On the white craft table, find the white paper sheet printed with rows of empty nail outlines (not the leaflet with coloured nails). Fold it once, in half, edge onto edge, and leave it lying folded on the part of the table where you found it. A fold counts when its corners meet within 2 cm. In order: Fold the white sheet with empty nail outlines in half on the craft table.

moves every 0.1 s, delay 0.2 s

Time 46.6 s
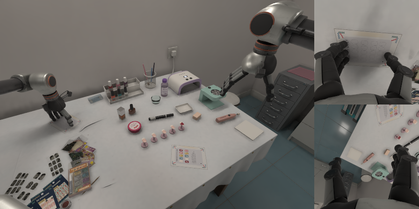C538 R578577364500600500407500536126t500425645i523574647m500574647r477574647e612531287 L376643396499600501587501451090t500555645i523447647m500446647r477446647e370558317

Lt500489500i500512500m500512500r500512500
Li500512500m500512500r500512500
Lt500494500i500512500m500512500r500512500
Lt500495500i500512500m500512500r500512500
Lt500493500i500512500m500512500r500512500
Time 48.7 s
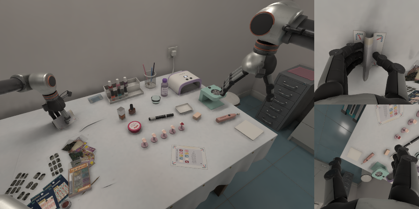C538 R578577364500600500407500536126t500425645i523574647m500574647r477574647e613531287 L376643396500600500587500451024t500524643i523483646m500482646r477482645e370558317

L500490500t500496500i500502500
L500491500t500496500i500503500m500503500r500503500
L500492500
L501494500t500497500i500503500m500503500r500503500
L505497497497500495500t500497500i500503500m500503500r500503500
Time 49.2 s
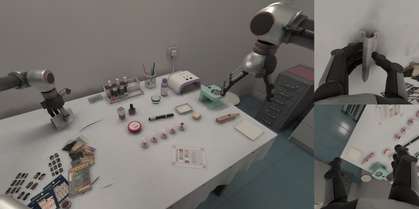C538 R578577364500600500407500536126t500425645i523574647m500574647r477574647e613531287 L376639396500600500587500451017t500520643i523486646m500486646r477486645e369557316

L510499494493500489500i500503500m500503500r500503500
L512500493492500487500t500497500i500503500m500503500r500503500
L513500493492500486500
L513500493492500486500t500499500i500502500
L512501493492500486500
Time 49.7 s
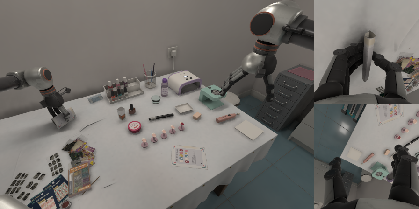C538 R578577364500600500407500536126t500425645i523574647m500574647r477574647e613531287 L381637392518598489585479452008t500516643i523490646m500490646r477490646e371559318

L513501493492500486500t500501500
L512501493492500487500t500502501m500500501r500500501
L508500495495500491500i500499501
Lt500502501
hold
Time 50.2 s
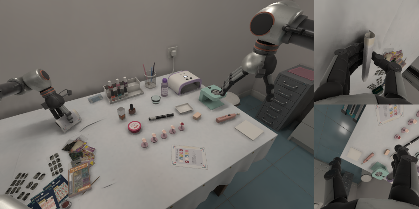C539 R578577364500600500407500536126t500425645i523574647m500574647r477574647e613531287 L388637389541588477577453457009t500517644i523491646m500490646r477490646e375564322

Li500501500
hold
hold
L500501500
hold
L500501500
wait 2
